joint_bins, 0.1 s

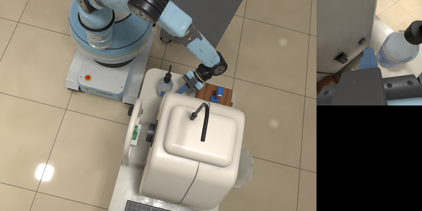R joints -51 43 28 104 -59 84 141, 483 495 99, 54 -54 -64, -57 -80 20, 0. Camera 996 399 1355, -32 2 -95, -23 97 9

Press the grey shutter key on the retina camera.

129 129 127 129 126 126 128 0
